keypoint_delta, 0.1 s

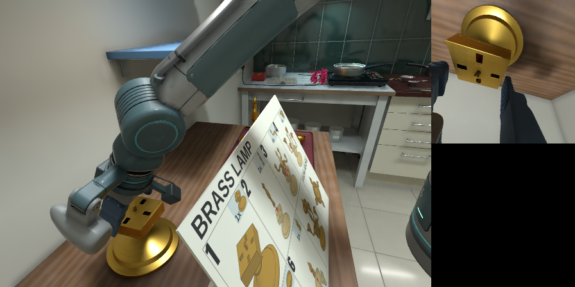R -206 312 305, -48 87 14, -30 -1 -95, 90. Base. Camera 412, -2 45 89, 100 5 0

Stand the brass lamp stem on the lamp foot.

R511471498 B500500500
